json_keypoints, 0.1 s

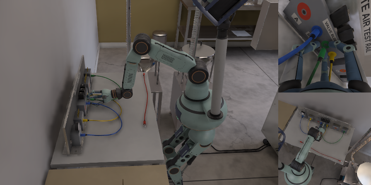R 644 -59 901, 98 0 -21, 11 -87 49, 28, tips 0 -23 147, 18 11 146, -19 11 147. Base. Camera 437 1266 1856, -7 -82 -57, -100 7 2
{"arm": {"points": [526.7, -59.7, 926.7, 641.4, -38.8, 889.5, 646.5, -80.1, 912.9], "thumb": [0.0, -23.1, 146.6], "index": [18.2, 10.6, 146.5], "middle": [-18.7, 10.6, 146.6]}, "base": [0.0, 0.0, 0.000]}

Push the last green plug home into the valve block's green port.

{"arm": {"points": [521.0, -60.1, 928.8, 634.8, -31.7, 887.5, 641.8, -88.1, 919.2], "thumb": [0.0, -23.3, 146.6], "index": [37.5, 25.3, 152.2], "middle": [-19.3, 11.2, 146.7]}, "base": [-0.1, 0.0, 0.000]}
